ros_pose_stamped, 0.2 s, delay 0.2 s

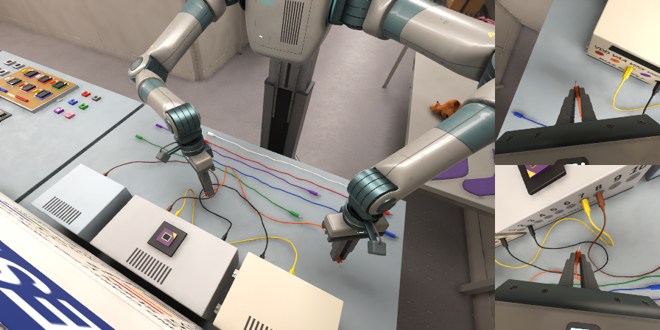R 645 5 106, 10 22 -97, -45 -86 -24, 12. L 652 428 103, 14 10 -99, 56 -83 -1, 12. Base. Camera 932 290 729, -55 -28 -78, -46 89 1
right_pose: {position: {x: 0.6451, y: 0.0054, z: 0.1064}, orientation: {x: -0.964, y: 0.238, z: -0.024, w: 0.118}}
right_gripper: {position: 0.0125}
left_pose: {position: {x: 0.6520, y: 0.4283, z: 0.1034}, orientation: {x: -0.953, y: -0.289, z: -0.081, w: 0.028}}
left_gripper: {position: 0.0125}
base: {forward: 0.0000, left: 0.0000, turn_left: 0.000}

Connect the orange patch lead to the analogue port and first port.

right_pose: {position: {x: 0.6918, y: 0.1283, z: 0.1067}, orientation: {x: -0.982, y: 0.050, z: -0.007, w: 0.181}}
right_gripper: {position: 0.0005}
left_pose: {position: {x: 0.6957, y: 0.3834, z: 0.1012}, orientation: {x: -0.994, y: -0.069, z: -0.088, w: 0.007}}
left_gripper: {position: 0.0004}
